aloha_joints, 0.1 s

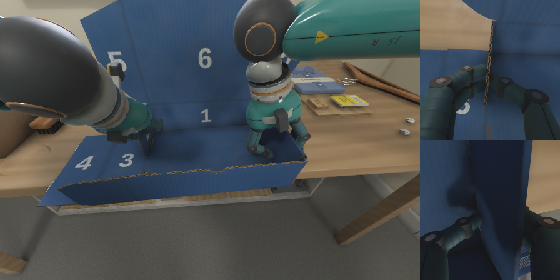R joints 69 34 -72 93 -122 101 -24, 438 -145 782, 3 -34 -94, 9 -93 35, 21, tips 0 -18 142, 12 20 146, -12 20 146. L joints 64 49 -80 118 -159 81 9, 476 147 809, 64 7 -77, 10 -99 0, 0, tips 0 4 142, 12 -9 145, -12 -10 145. Torso joints 477. Base. Head 0 42. Camera 191 0 1037, 74 0 -67, 0 -100 0
[1.120, 0.860, -1.405, 2.061, -2.780, 1.418, 0.149, 0.00, 0.000, 0.004, 0.142, 0.012, -0.009, 0.145, -0.012, -0.010, 0.145, 1.197, 0.596, -1.248, 1.616, -2.129, 1.767, -0.422, 0.17, 0.000, -0.018, 0.142, 0.012, 0.020, 0.146, -0.012, 0.020, 0.146, 0.477, 0.000, 0.000, 0.000, 0.000, 0.733]

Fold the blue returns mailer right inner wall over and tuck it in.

[1.117, 0.860, -1.407, 2.050, -2.777, 1.407, 0.148, 0.00, 0.000, -0.017, 0.129, 0.012, 0.005, 0.140, -0.012, 0.011, 0.133, 1.147, 0.750, -1.067, 1.760, -2.000, 1.686, -0.497, 0.28, 0.000, -0.031, 0.146, 0.012, 0.023, 0.147, -0.012, 0.022, 0.146, 0.476, 0.000, 0.000, 0.000, 0.000, 0.733]
